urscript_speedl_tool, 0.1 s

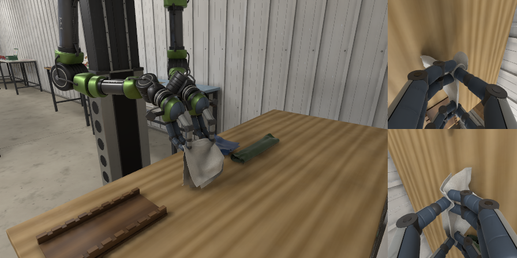R -26 289 659, 37 83 -42, -54 56 63, 0, tips 0 -11 144, 12 1 144, -12 1 145. L 45 289 719, 30 83 -47, 45 -56 -70, 0, tips 0 10 144, 12 -2 147, -12 -3 146. Base. Camera 1279, 0 34 94, 100 1 0

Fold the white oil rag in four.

speedl(in_tool([-0.002, 0.039, 0.003, 0.03, -0.02, -0.02]), a=5) # right
rq_move(255) # right
set_thumb([0.000, 0.000, 0.000]) # right
set_index([0.000, 0.000, 0.000]) # right
set_middle([0.000, 0.000, 0.000]) # right
speedl(in_tool([-0.003, -0.040, 0.003, -0.06, -0.04, 0.02]), a=5) # left
rq_move(255) # left
set_thumb([0.000, 0.000, 0.000]) # left
set_index([0.000, 0.000, 0.000]) # left
set_middle([0.000, 0.000, 0.000]) # left
set_base([0.000, 0.000, 0.00])
